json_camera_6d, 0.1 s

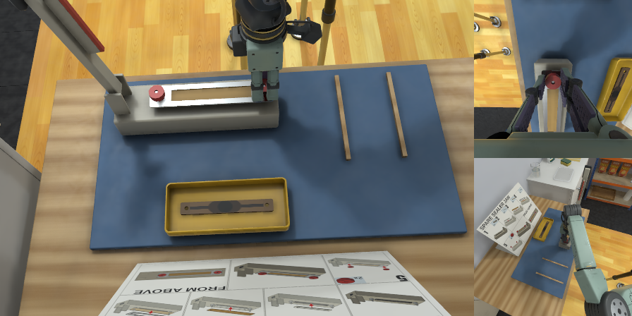R 47 -129 798, 6 41 91, 4 91 -42, 26. Camera 1580, -6 -41 -91
{"arm": {"position": [0.047, -0.129, 0.798], "rotation": [0.997, -0.063, -0.040, 0.041, 0.909, -0.416], "gripper": 0.026}}

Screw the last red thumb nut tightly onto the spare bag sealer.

{"arm": {"position": [0.047, -0.129, 0.798], "rotation": [0.982, 0.139, -0.130, -0.181, 0.900, -0.398], "gripper": 0.021}}
